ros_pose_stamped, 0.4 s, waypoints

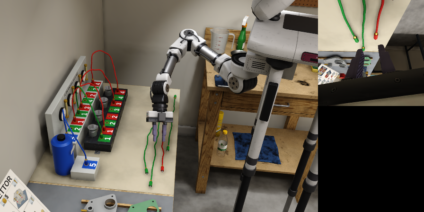R 523 295 107, -21 55 -81, -86 -50 -11, 29. Base. Camera 166 1473 1087, 25 -80 -55, -94 -33 5
pose: {position: {x: 0.5234, y: 0.2952, z: 0.1067}, orientation: {x: -0.834, y: 0.458, z: 0.238, w: 0.198}}
gripper: {position: 0.0291}
base: {forward: 0.0000, left: 0.0000, turn_left: 0.000}

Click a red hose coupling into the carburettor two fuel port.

pose: {position: {x: 0.4868, y: 0.3418, z: 0.0480}, orientation: {x: -0.740, y: 0.536, z: 0.329, w: 0.238}}
base: {forward: -0.0001, left: 0.0000, turn_left: 0.000}
